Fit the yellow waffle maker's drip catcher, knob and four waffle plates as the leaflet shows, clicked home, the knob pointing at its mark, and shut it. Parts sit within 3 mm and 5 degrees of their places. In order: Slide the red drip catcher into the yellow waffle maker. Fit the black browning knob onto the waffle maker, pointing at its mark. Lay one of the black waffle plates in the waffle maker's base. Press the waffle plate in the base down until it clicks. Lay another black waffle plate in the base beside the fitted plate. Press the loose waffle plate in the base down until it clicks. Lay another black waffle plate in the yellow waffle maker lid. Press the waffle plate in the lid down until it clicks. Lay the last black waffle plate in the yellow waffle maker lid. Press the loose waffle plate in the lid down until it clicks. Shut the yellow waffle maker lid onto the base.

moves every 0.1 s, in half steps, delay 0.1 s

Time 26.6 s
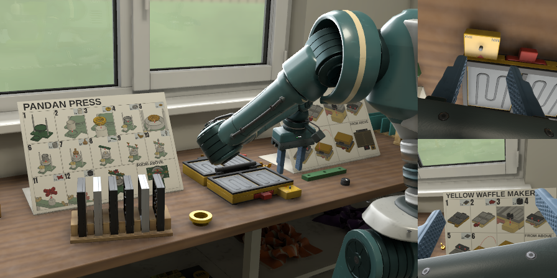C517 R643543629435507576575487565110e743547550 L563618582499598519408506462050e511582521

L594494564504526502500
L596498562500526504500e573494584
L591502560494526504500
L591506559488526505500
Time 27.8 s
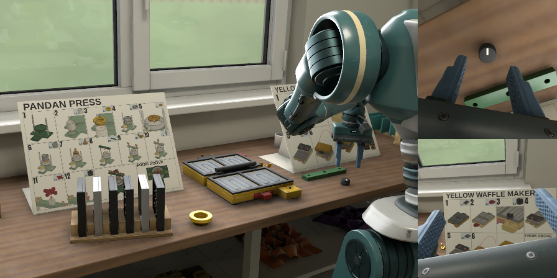C517 R643543629435507576575487565110e743547550 L611625613500600500400500508050e559573558

hold
hold
hold
L500522502498502500490
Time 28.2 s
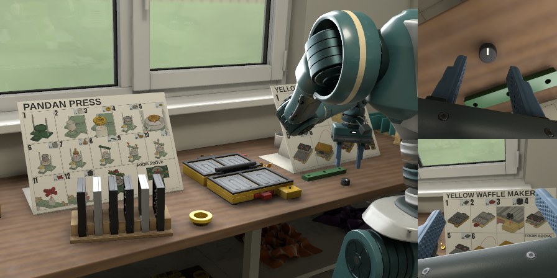C517 R643543629435507576575487565110e743547550 L610626613500600501400500508050e559574558

L500544502498504500500
L500556502
L500552502500502500500
L500542500
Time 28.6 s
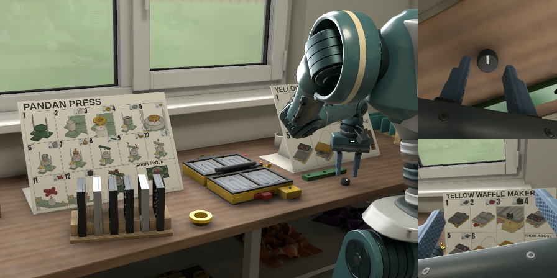C517 R643543629435507576575487565110e743547550 L610635613500600500400500509040e561575557

L500530498
L500516500
hold
hold
